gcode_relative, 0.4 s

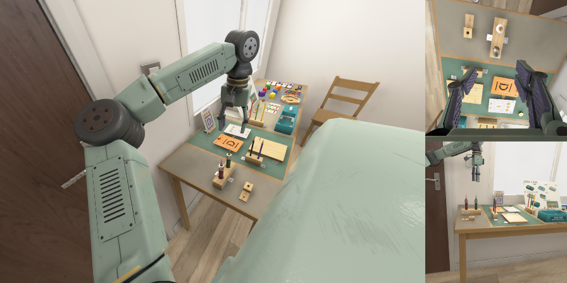R 457 -445 258, 0 0 -100, 94 35 1, 65. Base. Camera 213 -64 552, 52 -58 -63, -75 -67 0

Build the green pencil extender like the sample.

M2
